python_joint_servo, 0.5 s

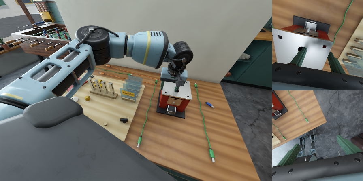R joints 148 54 -86 106 -57 115 -120, 379 -281 405, -1 1 -100, 0 -100 -1, 110. L joints 121 19 -104 79 -84 80 75, 577 98 142, 10 3 -99, -28 96 0, 62. Torso joints 452. Base. Head 32 45. Camera 156 43 519, 60 37 -71, 53 -85 0
right.servo_j([2.576, 0.950, -1.499, 1.858, -0.996, 2.003, -2.091])
right.gripper.move(0.110)
left.servo_j([2.117, 0.340, -1.816, 1.385, -1.472, 1.391, 1.312])
left.gripper.move(0.062)
torso.move(0.452)
base.move(0.000, 0.000, 0.000)
head.move(0.560, 0.789)

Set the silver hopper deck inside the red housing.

left.servo_j([2.104, 0.342, -1.820, 1.389, -1.486, 1.372, 1.318])
left.gripper.move(0.052)
